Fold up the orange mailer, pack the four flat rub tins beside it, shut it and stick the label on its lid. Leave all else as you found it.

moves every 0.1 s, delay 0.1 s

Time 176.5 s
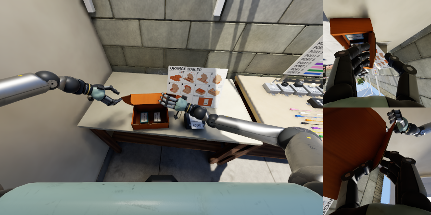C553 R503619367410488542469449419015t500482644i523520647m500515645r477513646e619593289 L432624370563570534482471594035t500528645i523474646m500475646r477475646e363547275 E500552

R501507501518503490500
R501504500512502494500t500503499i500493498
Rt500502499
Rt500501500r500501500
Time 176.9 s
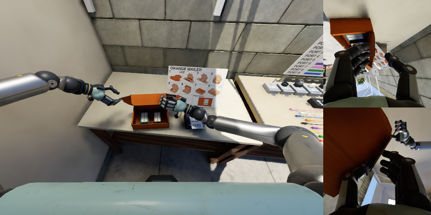C553 R503622367410488542461475411015t500482644i523520647m500515645r477513646e618593290 L432624370563570534482471594035t500528645i523474646m500475646r477475646e364547275 E500552

hold
R501499500496500500500t500501500i500495499
R501493500476499504500t500501500i500498500e507489501
R501486500456499509500t500500499i500501500e512483499
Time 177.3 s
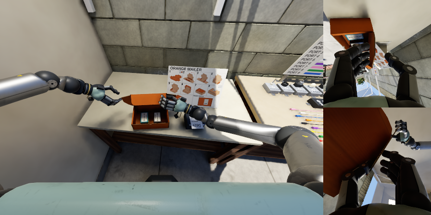C553 R502622367410491543462468413015t500482645i523520648m500515645r477514646e618593290 L432624370563570534482471594035t500528645i523474646m500475646r477475646e363547275 E500552

R501486500456499512500t500499500m500501500e509488498
R501491500465500512500i500502500m500502500r500501500e504495499
R500492501469500512500t500498500m500502500r500502500e501499500
R500492502470501513500t500496500i500503500m500504500r500504500
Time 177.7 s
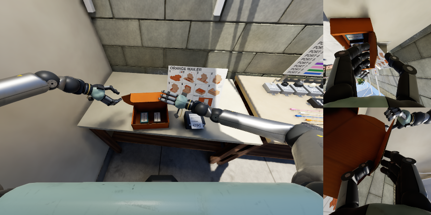C553 R503617368410502544473419449017t500482644i523522648m500516645r477514646e622588289 L432624370563570534482471594035t500528645i523474646m500475646r477475646e363547275 E500552

R500493501470502513500t500492500i500507499m500508500r500509500
R500494501470502512500i500507499m500508501r500510501
R501494502470502512500t500494501i500504499
R501495503470502512500i500500499e499497503
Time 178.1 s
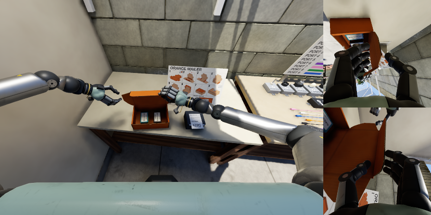C553 R502614369410506544490401492030t500475644i523528647m500523646r477523646e623589288 L432623370563570534482471594035t500528645i523474646m500475646r477475646e363547275 E500552

R501496503472502511500t500498500m500502500
R503497503477502510500i500498500m500501500
R516499502487501506500t500499500
R530499501
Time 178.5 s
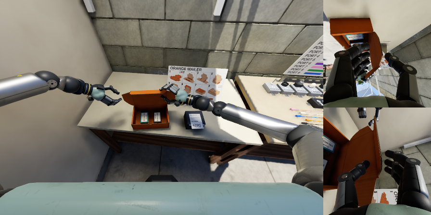C553 R504613371410509543505405530035t500473645i523527646m500525646r477525647e623588288 L432624370563570534482471594035t500528645i523474646m500475646r477475646e363547275 E500552

R536499501504497497500
R533500501511493493500
R525500502519489488500
R517501502525485484500
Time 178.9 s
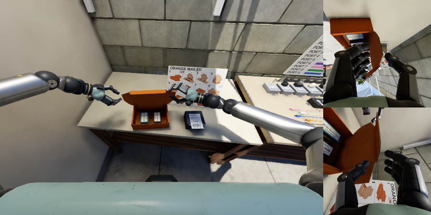C553 R518614372408511538496402520035t500472645i523526647m500525646r477525647e628584284 L432623370563570534482471594035t500528645i523474646m500475646r477475646e363547275 E500552

R511501501527483483500
R508500500527483483500e496477517
R508500500528483482500
R509500500528484481500
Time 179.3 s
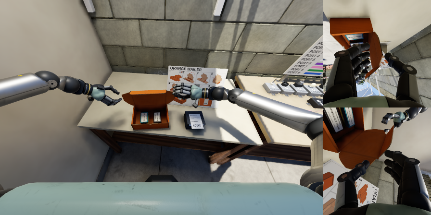C553 R522615372405523522472407475035t500472645i523526647m500525646r477525647e628575288 L432624370563570534482471594035t500528645i523474646m500475646r477475646e363547275 E500552

R509500500528484482500
R508500500528483482500
R508500499527483482500
R508500499527483482500
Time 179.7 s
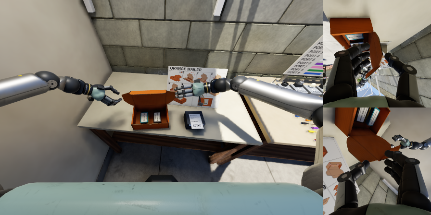C553 R526616372410541513462437432035t500472645i523526647m500525646r477525647e626565294 L432624370563570534482471594035t500528645i523474646m500475646r477475646e363547275 E500552

R508500499528483481500
R508501499528483481500e494472508
R507501499528483482500
R505502500528483482500
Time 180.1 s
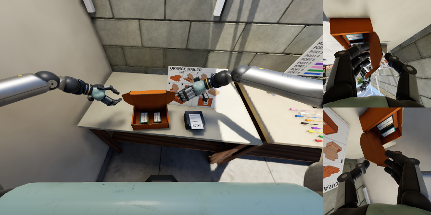C553 R530617372421560513472482406035t500472645i523526647m500525646r477525647e625553297 L432624370563570534482471594035t500528645i523474646m500475646r477475646e363547275 E500552

R502507503526484482500
R498510507524486484500
R490514511515491491500
R485515513506497497500
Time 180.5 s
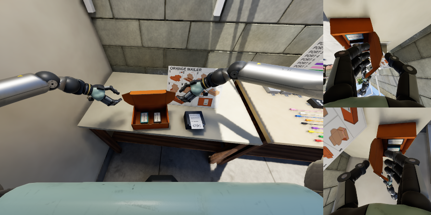C553 R530621375433571521494523403035t500472645i523526647m500525646r477525647e623547299 L432624370563570534482471594035t500528645i523474646m500475646r477475646e363547275 E500552

R489511509
hold
hold
R502498498500500500500
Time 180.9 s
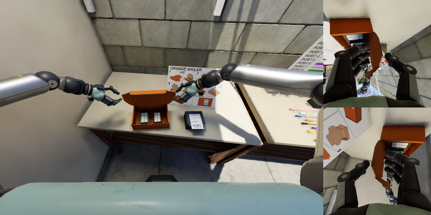C553 R526625378434571522496526403035t500472645i523526647m500525646r477525647e618548303 L432624370563570534482471594035t500528645i523474646m500475646r477475646e364547274 E500552

hold
R500500499t500502500i500498500m500499500r500498500 L501500500t500498500i500501501m500501501r500501501
R500500498501500500500t500505500i500495500m500496500r500495500 L505503502499500500500t500495500i500504500m500504500r500504500
R499501498502500500500t500505500r500495500 L510507504498499500500t500495500
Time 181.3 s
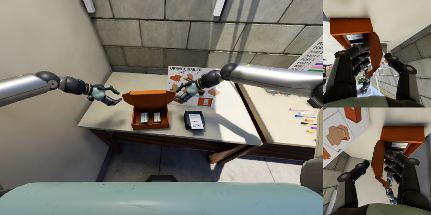C553 R526625379434572522496526403034t500473645i523525647m500525646r477525647e618548304 L432624370563570534482471594034t500527645i523475647m500475647r477475647e363547275 E500552

R493508500t500505500i500495500m500496500r500495500 L514511505t500495500i500505500m500505500r500505500
R487514503t500505500i500495500m500496500r500495500 L515514506t500495500i500505500m500505500r500505500
R485515504t500501500i500495500m500496500r500495500 L514516507t500499500i500505500
R487513504501500500500t500499500i500495500m500496501r500495500 L512514506t500501500i500505500m500505500r500505500
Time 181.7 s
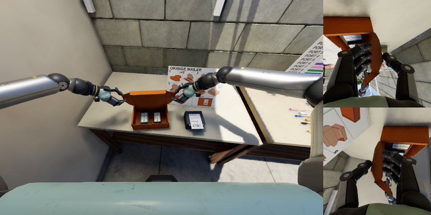C553 R522629380434571523496527404024t500478645i523519647m500520646r477519647e616550306 L438630373562571533481473594023t500521645i523480647m500480646r477480647e366549281 E500552

R492509502i500495500m500496501r500495500 L509509503i500505500m500505500r500505500
R496503500i500495500m500495500r500495500 L505503501i500505500m500505500r500505500
R499500498i500495500m500494500r500494500 L502500499i500505500m500505500r500505500
Ri500495500m500494500r500494500 Li500505500m500505500r500505500
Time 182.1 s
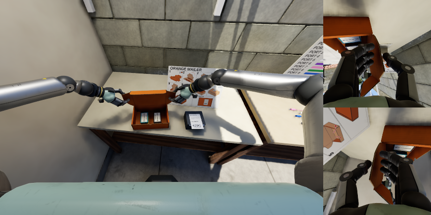C553 R519633381434571523496528404021t500477645i523514647m500515647r477513647e613553308 L441634375562571533481473594019t500523645i523486647m500486646r477486647e368550284 E500552

Ri500495500m500495500r500494500 Li500505500m500505500r500505500
Ri500495500m500494500r500494500 Li500505500m500505500r500505500
Ri500495500m500494500 Li500505500m500505500r500505500
Ri500495500m500494500 Li500505500m500505500r500505500
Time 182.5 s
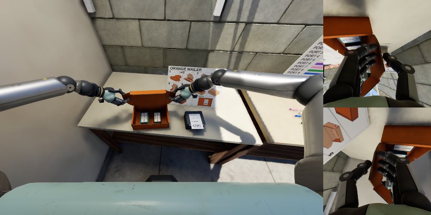C553 R519633381434571523496528404014t500477645i523508647m500509647r477506647e613553308 L441634375562571533481473594014t500523645i523491647m500491647r477491647e369550284 E500552

R501499498499502501500t500504499i500499499m500499499r500498499 L501499497499498500500t500497499i500501499m500501499r500501499
R501500496498505501500t500502500i500498500m500498500 L501499496499495499500t500493498i500502499m500502499r500502499
R500500493497510501500t500505500m500499500e504500498 L501499494497491498500t500497500i500502500m500502500r500502500
R499500491496514502500t500504500 L502500491495486497500t500496501e495500493
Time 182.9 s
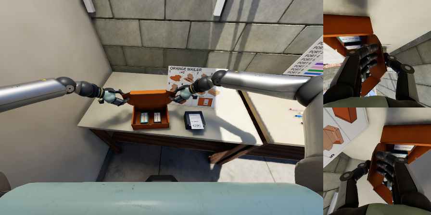C553 R519633380434571525490525404009t500479645i523505647m500506647r477504646e613553307 L441634374561571535476474594007t500520644i523494646m500494646r477494646e368551283 E500552

R498500489494519504500t500505500 L504500489494481495500t500501500i500499500m500499500r500499500
R497500487493523506500t500502499i500498499m500498499 L505500488494477494500t500497499i500500499m500500499r500500499
R496502486492524507500t500505498i500497498m500496498r500498499 L507502487493476493500t500493497i500502498m500502498r500502498
R494501487493523507500t500508497i500495498m500495498r500495498 L509501488494477492500t500492497r500503499
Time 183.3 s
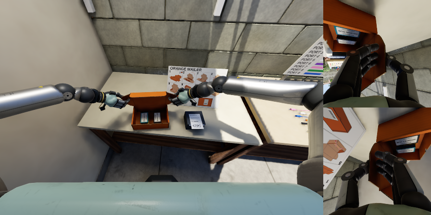C553 R518634376439570538460514410005t500481645i523504646m500504647r477505646e617555304 L443634370554570547447486583007t500520645i523495646m500495646r477494646e365552278 E500552

R492501488493523508500 L510502489495477491500t500491497i500503499m500503499r500504499
R491501488494524509500t500509497m500497499r500494498 L512502490495476490500t500492498
R489502489496524510500i500498499 L513503491497476489500t500494498r500505498
R488503489499523511500m500497499r500494498 L514504491500477489500i500501500m500501500r500506498
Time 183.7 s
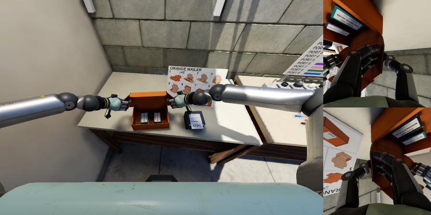C553 R515634372447567552429499429000t500483644i523500645m500501645r477504646e619560303 L447635366545567560419501559001t500516643i523498645m500498645r477495646e363555275 E500552

R488506488503522512500e496524500 L515506490505479489500t500495499i500501500m500502500
R487508487507520513500i500499500 L515508489509480489500e504521505
R489509488509517512500m500496498e494541493 L513509490511483489500i500501500m500503499e506527506
R490510490510514511500e491549490 L511510492511486491500i500501500r500505498e509536506
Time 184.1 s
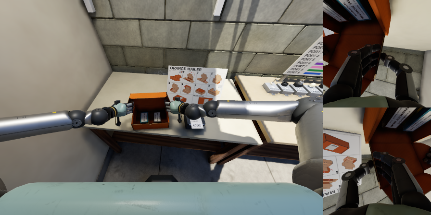C552 R510635367455554571412487454000t500484644i523499645m500501646r477503646e618570303 L452636363533554577406513532000t500515643i523499645m500498645r477496646e363561275 E500552

R492511491510512510500i500498499e485552489 L509510493512488492500m500504498e513544506
R494511492511511508500e478552490 L508510494513489494500t500496499i500502500e518549507
R495511493512510507500e471552490 L506511495513490495500m500505498r500505498e523552505
R497514493514508505500e470547489 L505513494514493497500e525550502
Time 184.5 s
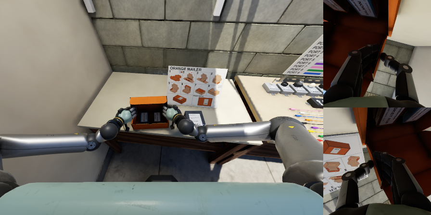C552 R507639364463537585407479469000t500484643i523500645m500501645r477503646e612591298 L455640360524537590404520517000t500515643i523499645m500498645r477496646e368579277 E500552

R499516492517504503500 L502515492517496500500e524544500
R502515492518499499500 L500514492518501503500e518531499
R504512494516494495500 L498512493515506506500
R504508497511493495500 L498508495510507507500
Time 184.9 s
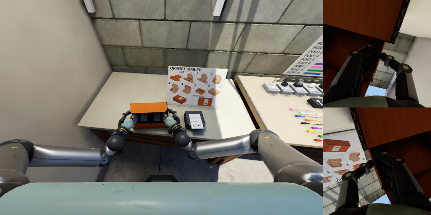C552 R508644361465516592407484467000t500484643i523499645m500501646r477503647e602606293 L455645357521516596403516519000t500515644i523500645m500498645r477496646e377596277 E500552

R503506498506495496500t500505499i500498499m500495498r500494497 L498505497506505506500
R502503499503498497500 L499502498
hold
Rt500504499i500496498m500494497 Li500503498m500506497r500506498
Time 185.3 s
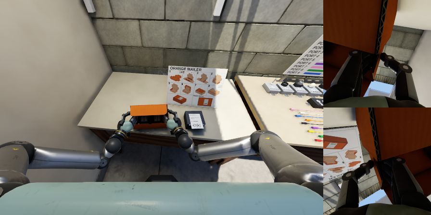C552 R508646360460510591408491461000t500485644i523500645m500502646r477503646e603607292 L455647356526510596404508525000t500515644i523499646m500498646r477496646e377597276 E500552

hold
Lr500505498
L500500500t500498500i500501500m500503499r500502499
L499500501t500501500i500500501m500499500r500499500
L499500502500501501500i500499500
L500500501t500501500m500499500r500499500
Lt500501500i500499500
L501499499t500502500i500498500m500499500r500498500
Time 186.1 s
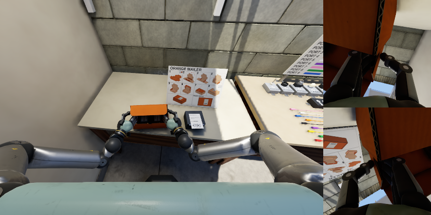C552 R508646360460510591408491461000t500485644i523500645m500501646r477503646e603607292 L455647356527510596404508526002t500516644i523498646m500496646r477495647e377597276 E500552

L501498490t500506500i500493500m500494499r500494499
L502497476t500510501i500486500m500486500r500487500
L497495470498501502500t500510501i500485501m500485501r500486500
L489492470493503504500t500506501i500487501m500488501
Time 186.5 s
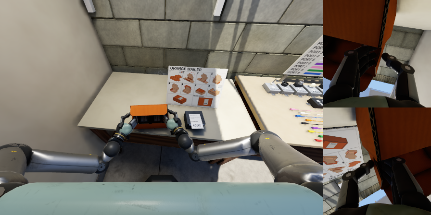C552 R508646360460510591408491461000t500485644i523500645m500501646r477503646e603607292 L455646349527511596404507526016t500522644i523489646m500488646r477487646e376597273 E500552

L481491480488505506500
Rt500503499i500495497m500493496r500493497 L476492492484507508500t500500501
L472492498482507510500t500499500
L475493501481505509500t500498500
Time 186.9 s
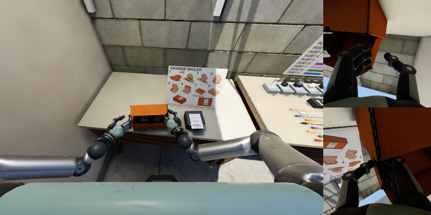C552 R508646360460510591408491461000t500484644i523500645m500501646r477503646e603607292 L446643343532532589406503533029t500526645i523479647m500480646r477479647e364581264 E500552

L482492508480502506500t500497500
L489491513480499505500
L492491515481498505500e500480508
L494492517480496504500e504481525
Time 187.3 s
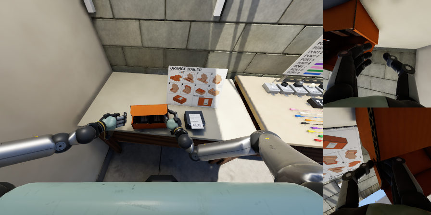C552 R508646360460510591408491461000t500484644i523500645m500501645r477502646e603607292 L439640347529558576406504534026t500524645i523479647m500479646r477479647e358563255 E500552

L498492520479494504500e510480544
L500491523479492504500e518476557
L501490526479491504500e526472562
L503489532474490505500e540467571
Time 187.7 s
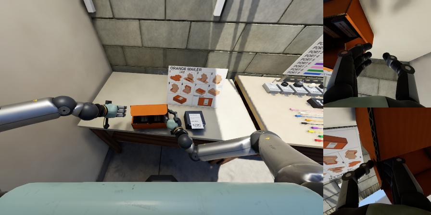C552 R508646360460510591408491461000t500484644i523499645m500501645r477502646e603607292 L436637356519579558403507523026t500523645i523479647m500479646r477479647e362554271 E500552

L505488538469488506500
L515488538470487506500
L527493534473488504500
L537498527479491503500e578486554
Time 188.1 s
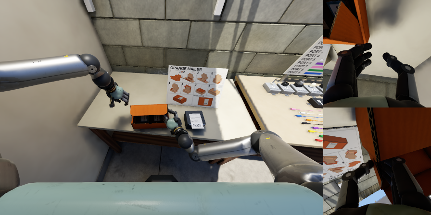C553 R508645360460510591408491461000t500484644i523499644m500501645r477502646e603606292 L439632371505597523400505503026t500523645i523479647m500479646r477479647e382541300 E500552

L544501520486494503500e574491541
L541505513491497502500
L535512505494498501500
L524514499497498501500
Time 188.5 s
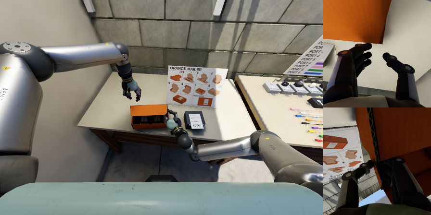C553 R508646359460510591408491461000t500484644i523499645m500501645r477502646e603607292 L455635379501600502400501494026t500523645i523479647m500479646r477479647e412539319 E500552

L515515494
L507511493
L502505495
hold
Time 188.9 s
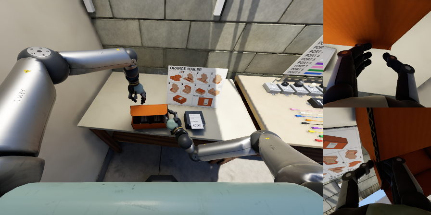C553 R508646359460510591408491461000t500484644i523499644m500501645r477502646e603607292 L461640377500600500400500493026t500523645i523479647m500479646r477479647e419543322 E500552

hold
R501500499i500497499m500495498r500496498
R501500498t500501499i500499499m500498499r500498499
Rt500499500i500501500m500501500r500501500
hold
R501500498i500501500m500501500r500501500
R501499495t500498500
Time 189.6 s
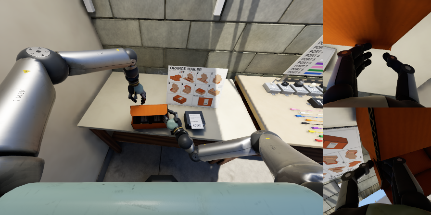C553 R508646359460510591408492461002t500483644i523501645m500502646r477504647e603607291 L461640377500600500400500493026t500523645i523479647m500479646r477479647e418543321 E500552

R501497484t500496500i500503499m500503499r500503499
R501495472500500499500t500492500i500510500m500510499r500508499e506510483
R501494465498497497500t500490501i500515501m500515500r500514500e513505481
R501492462495493495500i500516502m500515501r500514501e520493488
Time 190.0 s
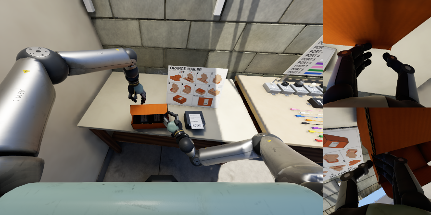C553 R509645353460511591408492461008t500480644i523504644m500505645r477507646e605609287 L461640377500600500400500493026t500523645i523479647m500479646r477479647e418543321 E500552

R499489460489487490500t500496501e532472498
R497487460484482485500i500507501e538454504 L500500499
R495484472486484486500t500501501
R493483486489488489500t500502500
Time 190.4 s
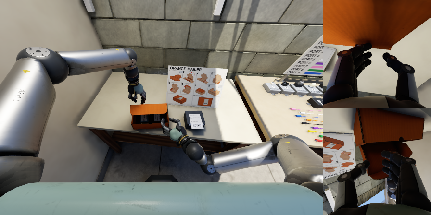C553 R508641336448531580416498446029t500473645i523519646m500520646r477520647e617599285 L461640378500600500400500493026t500523645i523479646m500479646r477479647e418543322 E500552

R491483493490490491500t500503500
R491482495491490491500t500503500
R491483496491491491500t500503500 Li500499500
R491482499492492492500
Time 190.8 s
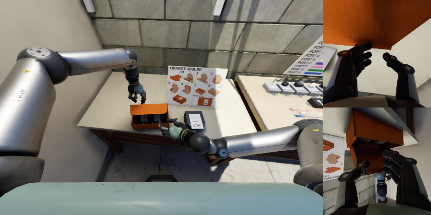C553 R504635331442550564426501433028t500475645i523521646m500520646r477521647e623581291 L461640378500600500400500493026t500523645i523480646m500479646r477479647e418543321 E500552

R492482502492492492500e484447531
R492481504492493491500 Li500498501
R492481505492494491500
R489483513492494492500
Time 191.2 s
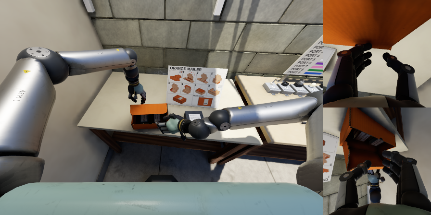C553 R501627330442564551435501424026t500477645i523521646m500520646r477521647e618559303 L461640377500600500400500493026t500523645i523480646m500479646r477479647e418543321 E500552

R485487523493495493500
R487499522495496495500
R492514514
R498521505 L501500498
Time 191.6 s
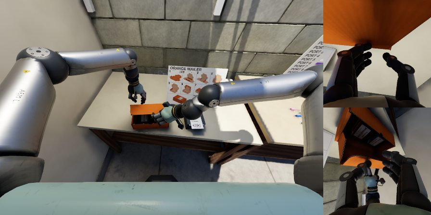C553 R496623338446574540441500419025t500477645i523521646m500520646r477521647e608547311 L461640377500600500400500493026t500523645i523479647m500479646r477479647e419543321 E500552

R500522500e498514502 L501501497
R500521499 L501501496
R499520499 L500502495
R500520499 L500503494
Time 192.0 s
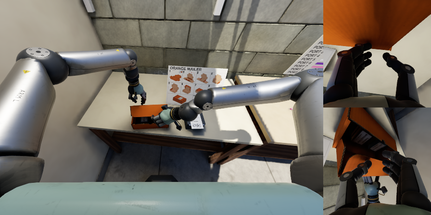C553 R495632340446574539441500419025t500478645i523521646m500520646r477521647e606553312 L461641377500600501400500493026t500523645i523479647m500479646r477479647e418543321 E500552

R500519499 L500504494
R500519499 L500504494
R500519500 L499505493
R500517500t500497500 L499505493
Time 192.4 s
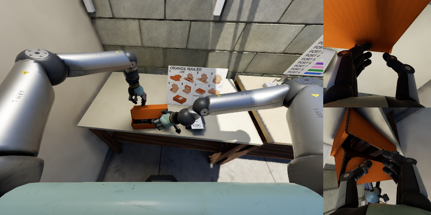C553 R495641339446574539441500419023t500479644i523521646m500520646r477521647e606560312 L462642375500600501400500493026t500523645i523479647m500479646r477479647e417544321 E500552

R500514500t500496501 L500505494
R500511500e496505501 L500506494
R500509499 L500506494
R499505499t500495501 L500507494i500499500
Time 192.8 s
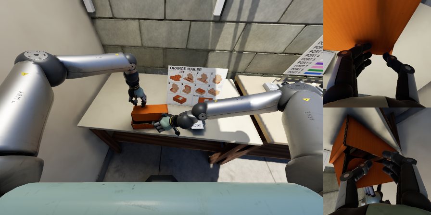C553 R495648339446574539441500419023t500479644i523521646m500520646r477521647e606564312 L462644373500600501400500492026t500523645i523479647m500479646r477479647e415545321 E500552

R500502499t500495501 L499508494
R500498493t500495501 L499509494
R501495485 L499509494i500498502
R507490476 L499509494
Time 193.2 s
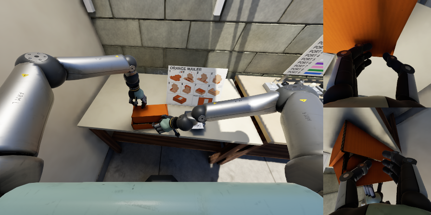C553 R495650338446574539441500419025t500477645i523521646m500520646r477521647e606566312 L462646372501600500400501492026t500523645i523480645m500479646r477479647e415546321 E500552

R516486470t500499500 L499509495
R514488477t500502500 L499508496i500498502
R506494489 L499508496
L499508497i500497502
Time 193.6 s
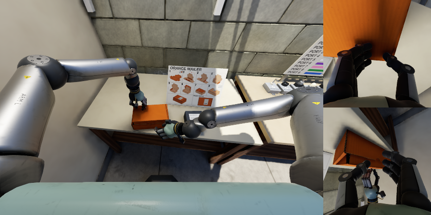C553 R500645328446574540441500419028t500475645i523521646m500520646r477521647e612564307 L462649371501600500400501492026t500523645i523480646m500479646r477479647e414548321 E500552

R499500500 L498507498
Rt500501500 L499506498
L499505498
hold
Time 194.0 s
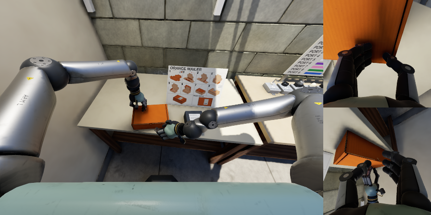C553 R500645327446574539441500419026t500477645i523521646m500520646r477521647e613564307 L462651370500600500400500493025t500522645i523479647m500479646r477479647e415549321 E500552

L499504498
hold
Li500498500
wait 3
R498500499
Lt500501500
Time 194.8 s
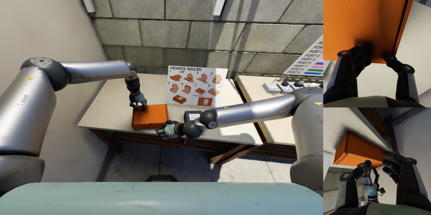C553 R500645328446574539441500419025t500477645i523521646m500520646r477521647e612564307 L462652371500600501400500493025t500522645i523478647m500479646r477479646e415549321 E500552

hold
hold
R511483503502499498500t500501499m500501500r500499499e507482497 L499491498499501500500t500499500i500502500m500502500r500502500e502493501
R521469508505498495500t500501500i500499500m500500501r500499500 L495479500500504500500t500495500i500505500m500506500r500505500e500484499
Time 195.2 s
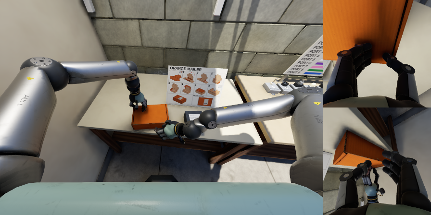C553 R500645327446574539441500419025t500477645i523521646m500520646r477521647e612565308 L462652371500600501400500493025t500522644i523479647m500479646r477479646e415549321 E500552

R522473518513495489500 L483474507501513501500t500491500m500505500r500509500
R518485527521492483500m500499500 L468479512502524502500t500496500i500506499m500505500r500504500
R514493532524490480500 L458485517502530502500t500496500i500506500m500505500r500505500
R512497533524490479500 L454489520502532503500t500496500i500505500m500505500r500504500
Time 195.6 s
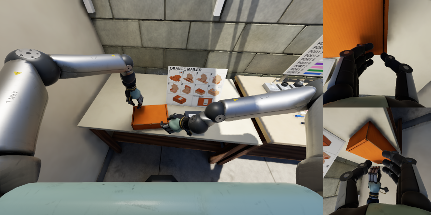C553 R509636336454573550449524417025t500478645i523520646m500521647r477520647e614555307 L454644373498600502401498513015t500517645i523483647m500484646r477485646e411543319 E500552

R512498533525491479500e490498508 L455491520502534503500t500499500i500499500m500500499r500501500
R512499531525490480500 L456491518502533503500t500495499i500502499m500502499r500502499
R512499528523491481500 L459490516503531503500t500500501i500502500m500501500r500501500e490497495
R511499526521492482500 L463490515503529503500t500499500i500501500m500500501e490503496
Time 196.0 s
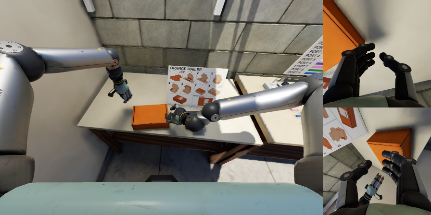C553 R515634351466563570476566429024t500478645i523520646m500520646r477520647e612553308 L435639382496600505419494559009t500514644i523486646m500487646r477488646e407537316 E500552

R510499525520492483500e490501507 L464492514502527503500t500496499i500503500m500502500r500503500e493505498
R510499526520492484500e490510507 L464493514502527502500t500499500i500501500m500500501r500501500e494506499
R511499525519492485500e487512508 L467493514502525502500t500498500m500501500e497505499
R507499515512495490500e491509507 L480495508501515502500t500501500
